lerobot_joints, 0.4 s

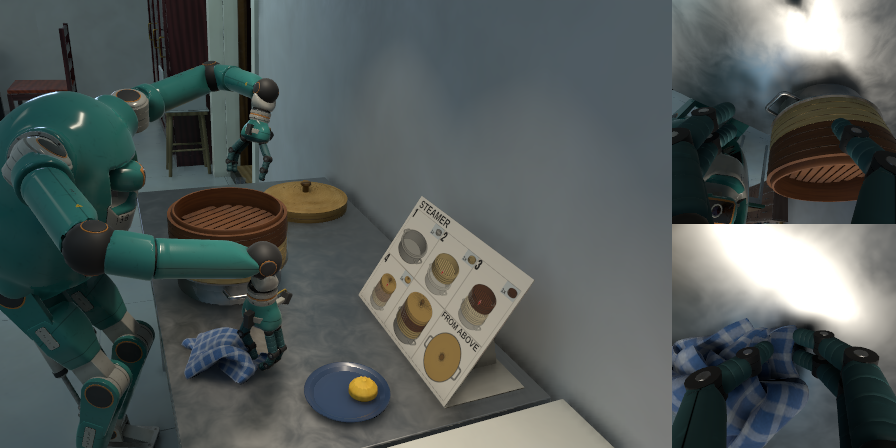R joints 77 69 -61 78 -94 81 -122, 555 -364 17, -3 2 -100, 85 -53 -3, 18, tips 0 -19 145, 12 16 147, -12 16 147. L joints 101 86 -68 113 -58 82 22, 413 214 216, -18 -33 -93, 88 -47 -1, 92, tips 0 55 146, 12 -54 147, -12 -54 147. Torso joints 418. Base. Camera 723 -1291 764, -3 91 -42, 100 5 6
{"right_j1.pos": 77.4, "right_j2.pos": 68.7, "right_j3.pos": -61.3, "right_j4.pos": 78.2, "right_j5.pos": -93.9, "right_j6.pos": 80.6, "right_j7.pos": -121.6, "right_grip.pos": 14, "right_thumb_x.pos": 0.0, "right_thumb_y.pos": -18.6, "right_thumb_z.pos": 144.8, "right_index_x.pos": 11.5, "right_index_y.pos": 16.5, "right_index_z.pos": 146.6, "right_middle_x.pos": -11.5, "right_middle_y.pos": 16.0, "right_middle_z.pos": 146.6, "left_j1.pos": 101.1, "left_j2.pos": 86.3, "left_j3.pos": -68.3, "left_j4.pos": 113.0, "left_j5.pos": -57.6, "left_j6.pos": 82.3, "left_j7.pos": 21.7, "left_grip.pos": 73, "left_thumb_x.pos": 0.0, "left_thumb_y.pos": 55.4, "left_thumb_z.pos": 145.8, "left_index_x.pos": 11.5, "left_index_y.pos": -53.6, "left_index_z.pos": 146.9, "left_middle_x.pos": -11.5, "left_middle_y.pos": -54.3, "left_middle_z.pos": 146.7, "t1.pos": 418.5, "forward.pos": 0.0, "left.pos": 0.0, "turn_left.pos": 0.0}

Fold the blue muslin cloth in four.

{"right_j1.pos": 77.1, "right_j2.pos": 68.5, "right_j3.pos": -61.5, "right_j4.pos": 78.2, "right_j5.pos": -94.4, "right_j6.pos": 80.1, "right_j7.pos": -121.4, "right_grip.pos": 4, "right_thumb_x.pos": 0.0, "right_thumb_y.pos": -13.5, "right_thumb_z.pos": 145.1, "right_index_x.pos": 11.5, "right_index_y.pos": 8.6, "right_index_z.pos": 146.7, "right_middle_x.pos": -11.5, "right_middle_y.pos": 8.2, "right_middle_z.pos": 146.6, "left_j1.pos": 101.2, "left_j2.pos": 86.2, "left_j3.pos": -68.2, "left_j4.pos": 112.9, "left_j5.pos": -57.6, "left_j6.pos": 82.4, "left_j7.pos": 21.8, "left_grip.pos": 74, "left_thumb_x.pos": 0.0, "left_thumb_y.pos": 55.6, "left_thumb_z.pos": 145.8, "left_index_x.pos": 11.5, "left_index_y.pos": -54.0, "left_index_z.pos": 146.9, "left_middle_x.pos": -11.5, "left_middle_y.pos": -54.6, "left_middle_z.pos": 146.7, "t1.pos": 418.2, "forward.pos": 0.0, "left.pos": 0.0, "turn_left.pos": 0.0}
